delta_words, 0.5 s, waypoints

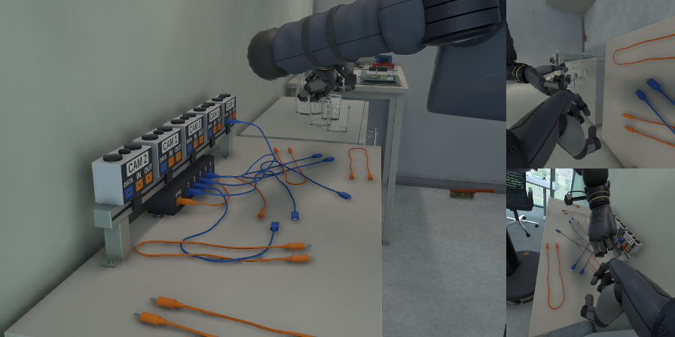R 268 238 1445, 16 96 -21, -74 -2 -68, 9, tips 17 29 106, 18 64 107, 6 43 73, -10 40 65, -21 39 59. L 146 243 1344, -57 75 35, -64 -13 -76, 12, tips 17 -28 106, 17 -66 108, 6 -43 74, -10 -40 66, -21 -39 59. Base. Camera 397, 0 31 95, 100 -1 0

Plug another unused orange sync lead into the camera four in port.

R left 147 down 55 near 51 tipnear 3 cw 7 tipright 1 open 1t500500501i500501501m500500501r500500501l500500501 L left 6 down 1 near 32 tipnear 2 cw 5 tipleft 4 open 1t500500500i500500500m500500500r500499500l500500500 B500500500
